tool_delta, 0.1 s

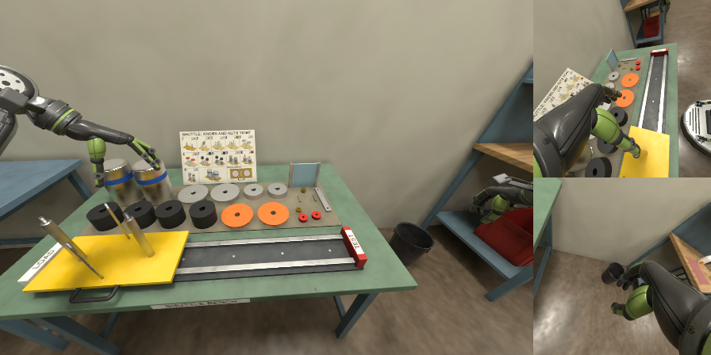R 692 424 405, 0 100 1, 41 -1 91, 32, tips 15 23 125, 24 70 125, 7 70 125, -10 40 66, -21 39 60. L -335 238 364, 15 97 -19, -77 -1 -64, 96, tips 15 12 123, 21 -106 124, 4 -106 125, -13 -107 122, -28 -104 102. Base. Head 0 34. Camera 612, 0 57 82, 100 0 0

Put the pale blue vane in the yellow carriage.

R498499500500500500501t500500500i500500500m500500500r500500500l500500500 L502500500500500500500 B504503507 E501500
